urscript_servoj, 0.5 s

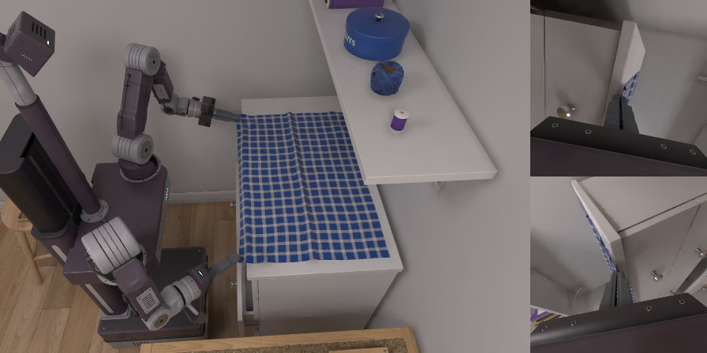R joints 54 31 143 85 78 -73, 396 -214 870, 75 63 -22, -28 0 -96, 1. L joints 66 29 140 106 71 -78, 411 398 868, 96 -7 -27, 27 0 96, 2. Torso joints 479. Camera 454 -729 1842, 4 64 -76, 100 -6 0
servoj([0.9365, 0.5426, 2.4903, 1.4836, 1.3615, -1.2774]) # right
rq_move(253) # right
servoj([1.1572, 0.5026, 2.4398, 1.8542, 1.2317, -1.3543]) # left
rq_move(250) # left
set_torso([0.479])

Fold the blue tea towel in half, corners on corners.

servoj([0.9499, 0.5433, 2.4842, 1.4565, 1.3647, -1.2710]) # right
rq_move(235) # right
rq_move(255) # left
